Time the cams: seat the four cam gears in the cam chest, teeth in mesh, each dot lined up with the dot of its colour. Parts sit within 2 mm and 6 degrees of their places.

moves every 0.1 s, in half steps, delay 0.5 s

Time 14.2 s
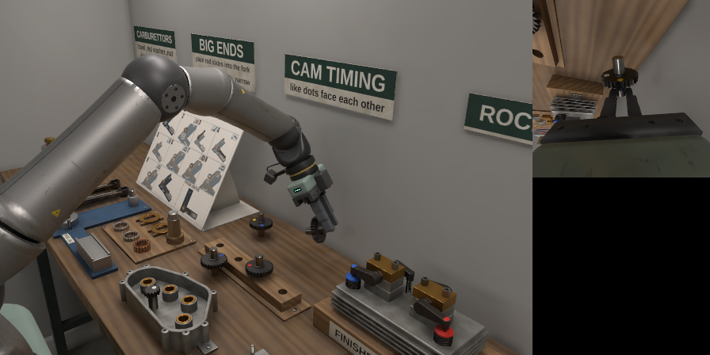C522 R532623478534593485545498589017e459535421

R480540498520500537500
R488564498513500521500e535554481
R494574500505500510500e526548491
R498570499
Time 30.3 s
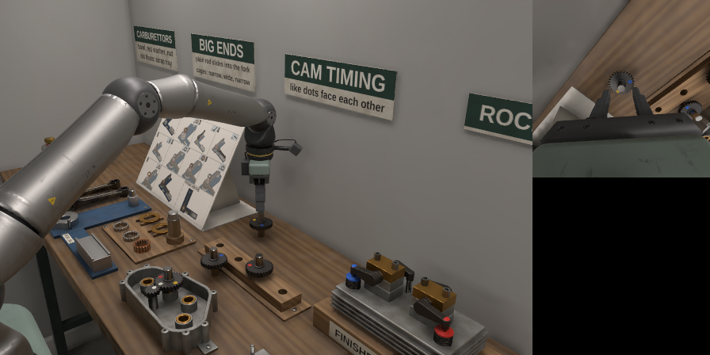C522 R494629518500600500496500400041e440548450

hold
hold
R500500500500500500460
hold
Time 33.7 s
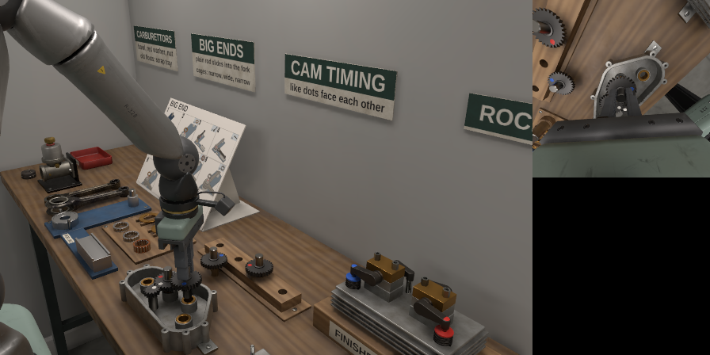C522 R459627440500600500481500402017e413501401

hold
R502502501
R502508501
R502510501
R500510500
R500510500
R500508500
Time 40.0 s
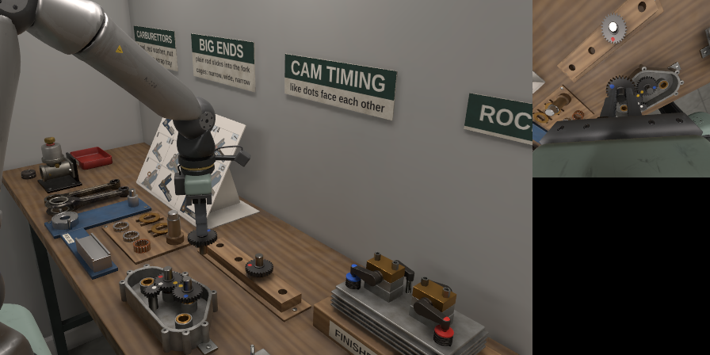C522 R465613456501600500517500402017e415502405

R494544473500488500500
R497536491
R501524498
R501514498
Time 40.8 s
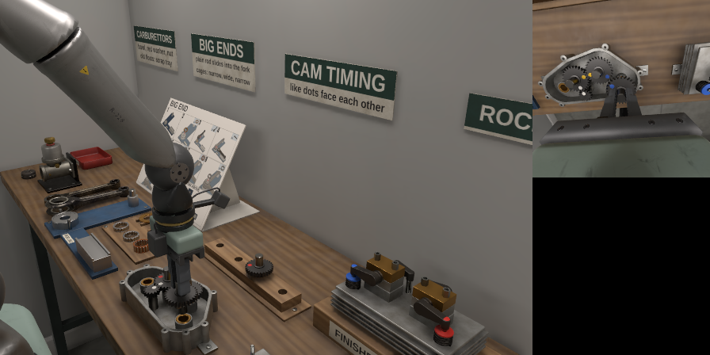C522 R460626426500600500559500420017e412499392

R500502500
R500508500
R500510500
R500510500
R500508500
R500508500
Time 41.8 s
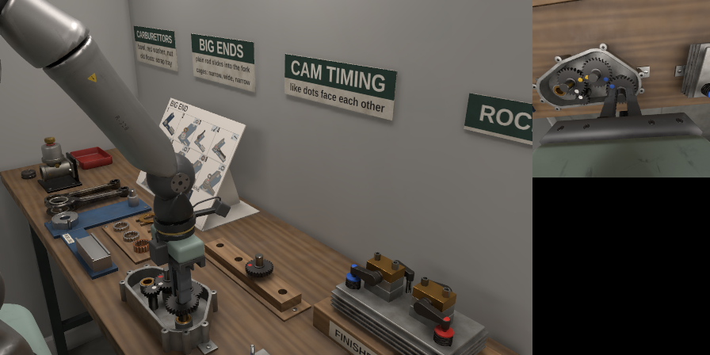C522 R460630426500600500559500420017e414500395

hold
hold
R500502500500500500524
hold
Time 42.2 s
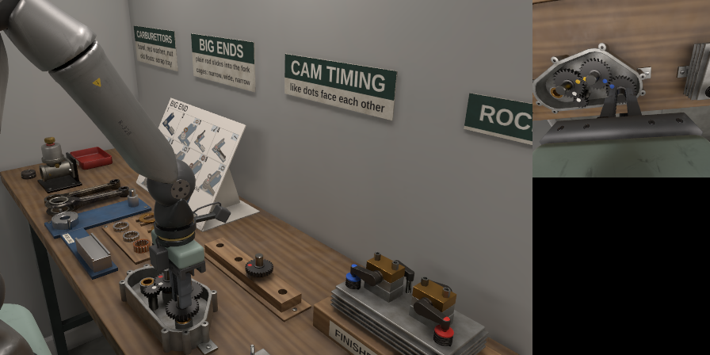C522 R460633426500600500559500419017e416500396

hold
hold
hold
hold
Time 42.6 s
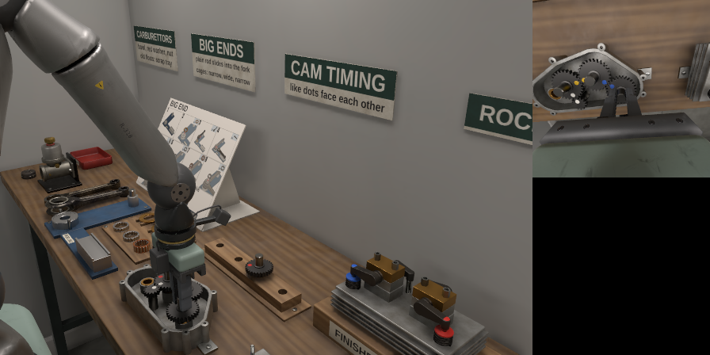C522 R460633426500600500559500419017e416501397

R500494500500502500500
R500486500500504500500
R501474502500512500500
R505464506500522500500
R519466520500530500500
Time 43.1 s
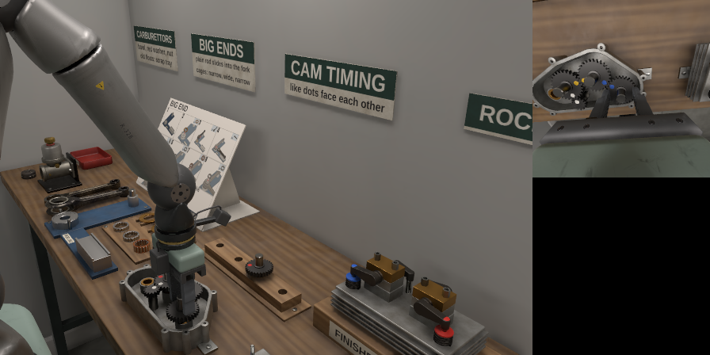C522 R460634426500600500559500419041e417501397

R536474540500534500500
R558488564499534502500
R573498581500534500500
R581504590500534500500e546536581
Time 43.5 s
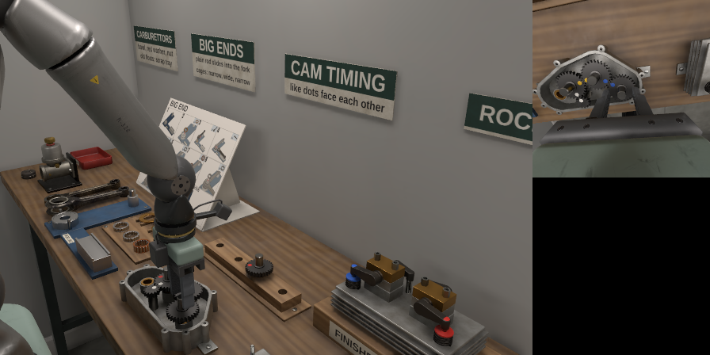C522 R460628427500600500551500414041e413499394

R581504590500534500500
R578504587501532498500
R571504576501528498500
R552504556502522501500
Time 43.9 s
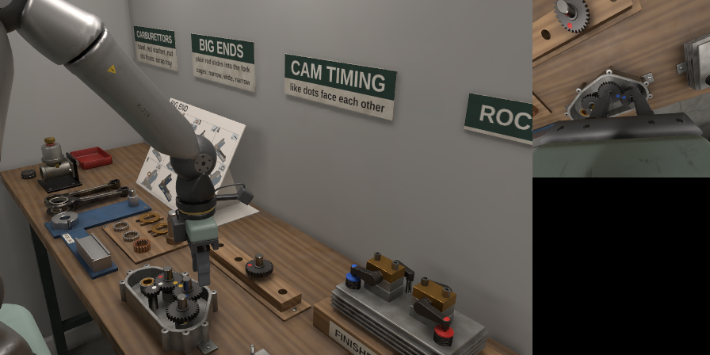C522 R472625440500600500527500404041e419503403

R535506536502514501500
R518504518501506498500
R505502506501502498500
hold
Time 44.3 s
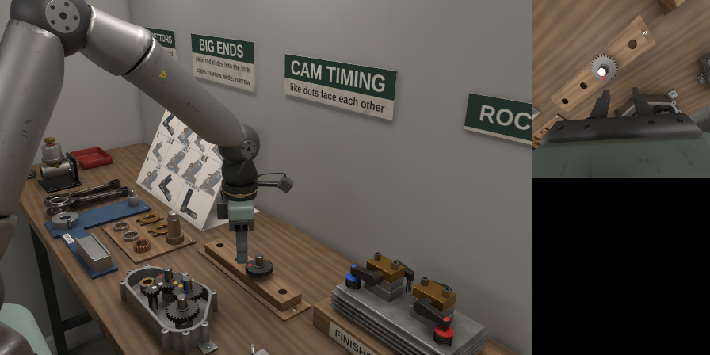C522 R489626459500600499503499400041e429512419

R500500500
hold
R500500500
hold
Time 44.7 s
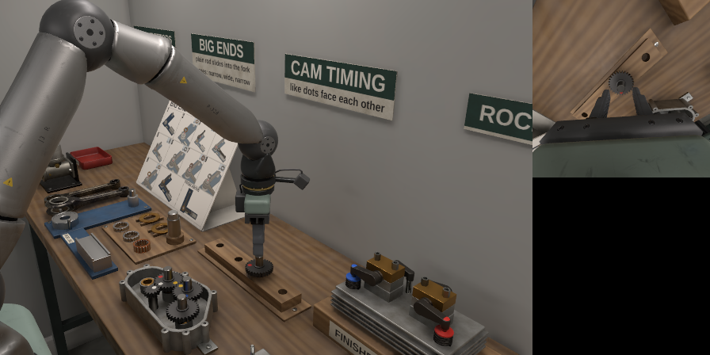C522 R494627464500600500496500400041e432516423

hold
R500508500
R500520500
R501534498
R501540498
R502530501
R500516500
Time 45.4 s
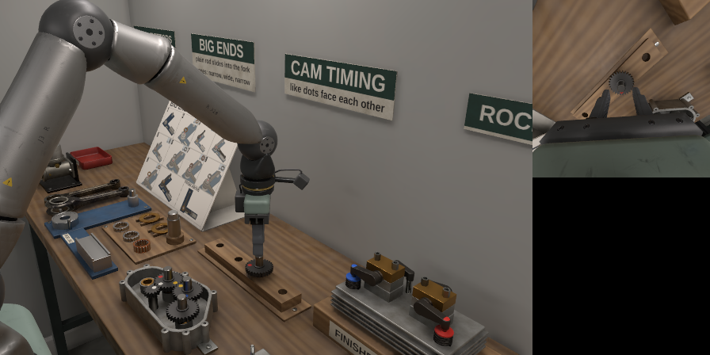C522 R494627464500600500496500400041e432516423

R500508500
hold
hold
R500498500500500500460
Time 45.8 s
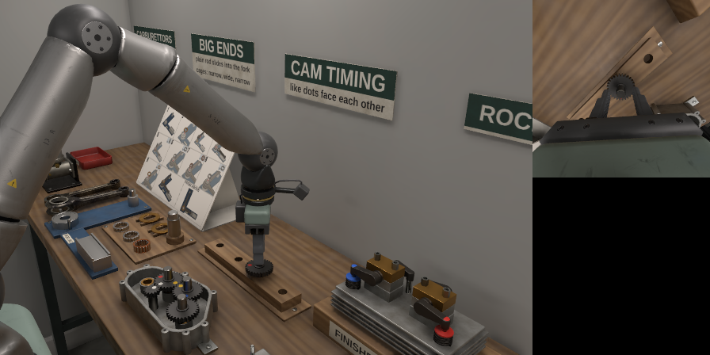C522 R494634464500600500496500400041e434519426

hold
hold
hold
hold
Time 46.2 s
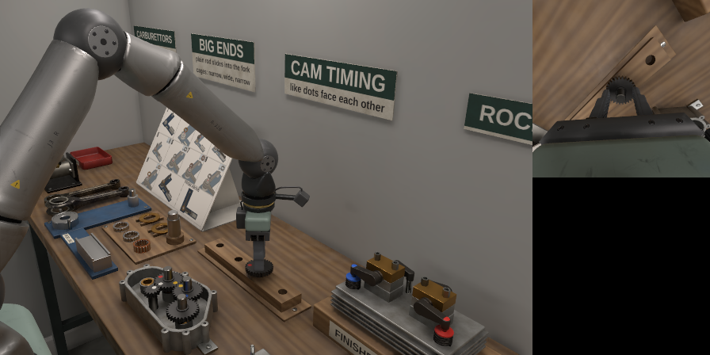C522 R494636464500600500496500400041e435520426

hold
R498488499
R498470499
R498440501500498500500
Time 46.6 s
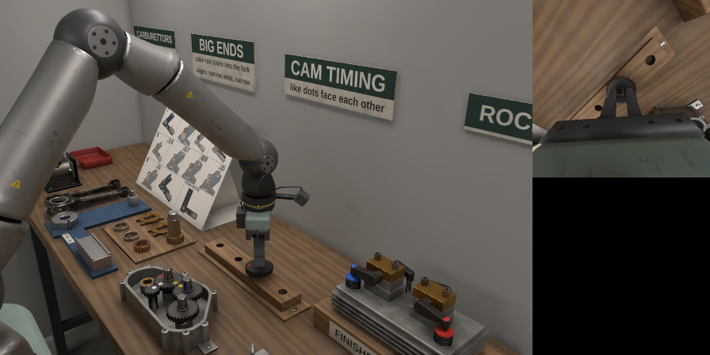C522 R494635464500600500496500400017e435519426

R496418501500492500500
R484422497500476500500
R471438493500460500500
R456466493500442500500
R448486492500426500500
R444496493500420500500
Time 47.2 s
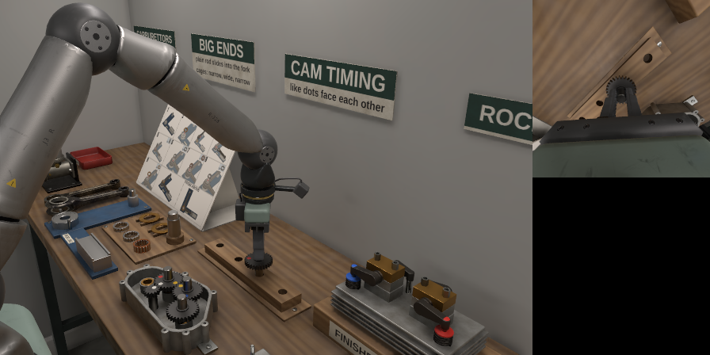C522 R493626464500600500497500400017e431515422

R440498492500420500500
R440498492500418500500
R442498491499418502500
R442498493500420500500
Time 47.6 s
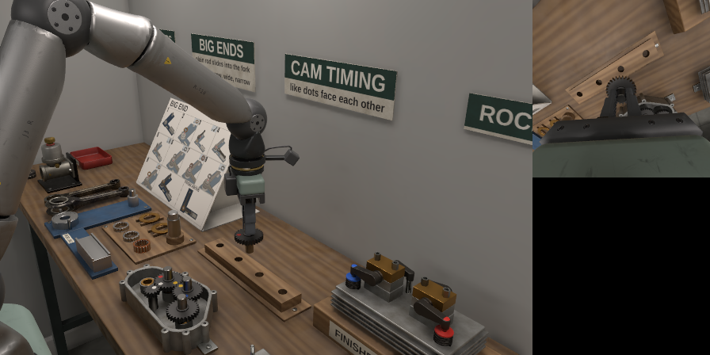C522 R487616463500600500526500404017e426510416

R442498493500420500500
R442498493500418500500
R444498491500418500500
R442498491498420499500
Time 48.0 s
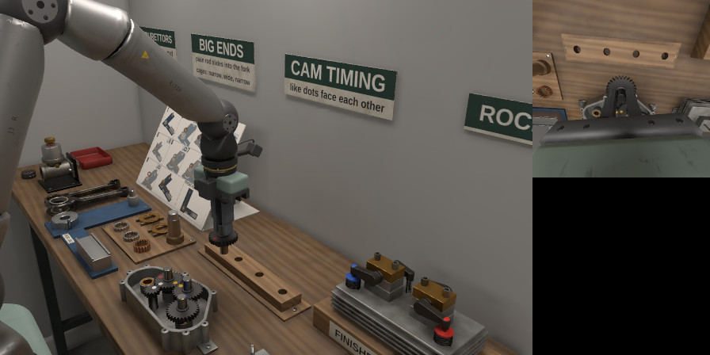C522 R474615461500600500578500437017e422505408

R442500493498420499500
R442504493500418500500
R442510491499420502500
R444520491499424502500
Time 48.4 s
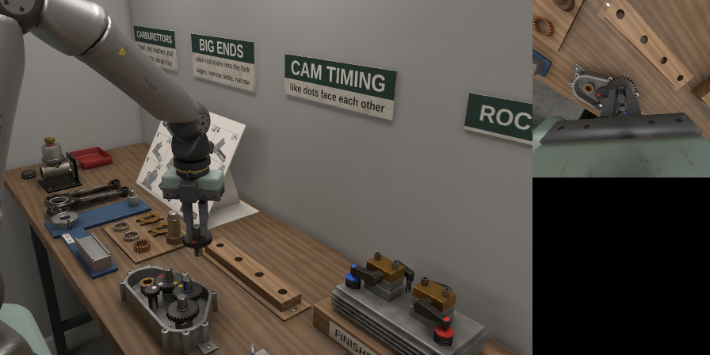C522 R460615459500600501600500504017e416501401

R452530494500430500500
R464532495500448500500
R476532497500466500500
R488526498500484500500
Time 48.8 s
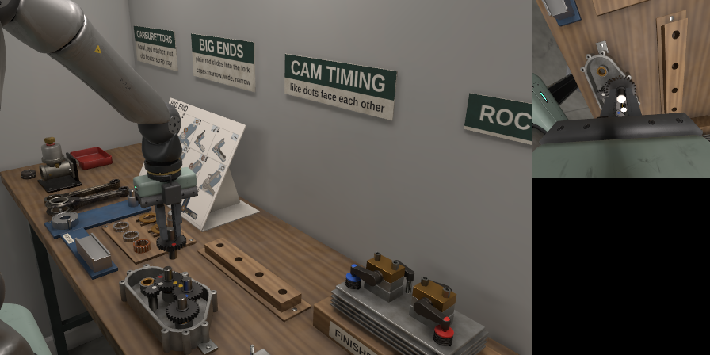C522 R447616457501600500579500562017e411499397

R494518498500496500500
R500510500
hold
hold
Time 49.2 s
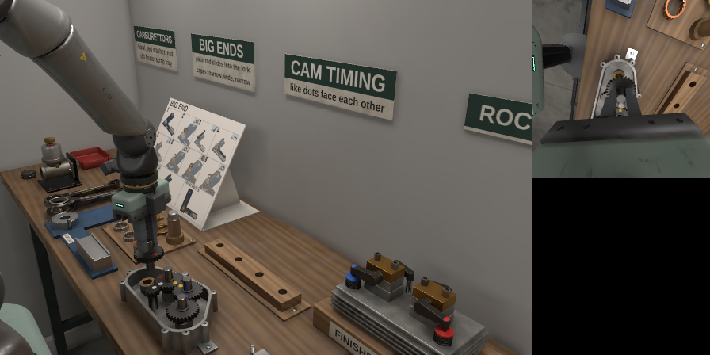C522 R438622456500600500545500589017e411500397

hold
R500500500
R500504500
R499508498500498500500
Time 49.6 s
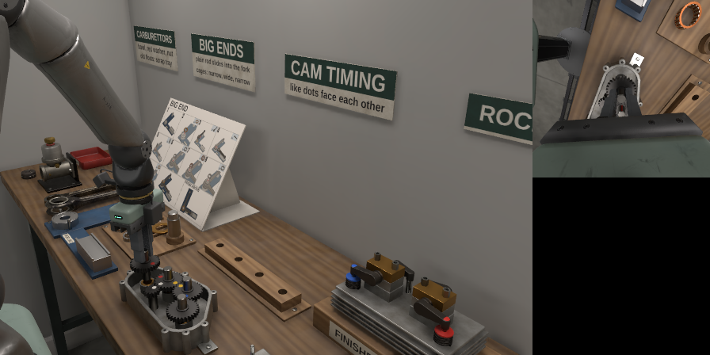C522 R436627456500600500538500592017e413501400

R500508500
R500508500
R500510500
R500510500
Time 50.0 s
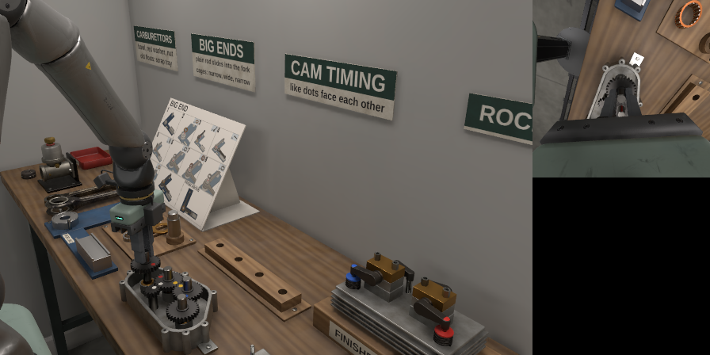C522 R436628456500600500539500592017e413501401

R500510500
R500510500
R500508500
R500508500
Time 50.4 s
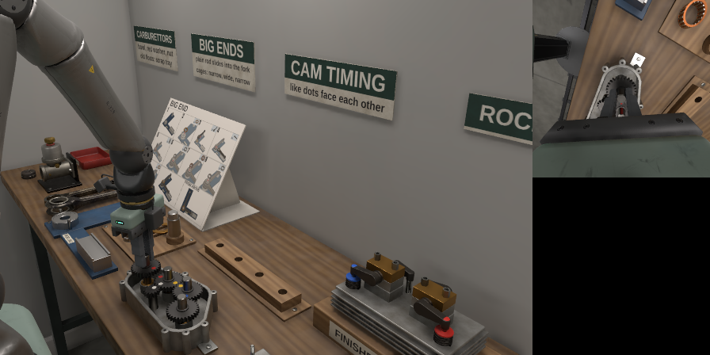C522 R436630456500600500538500593017e415501402

hold
hold
R500502500500500500524
hold
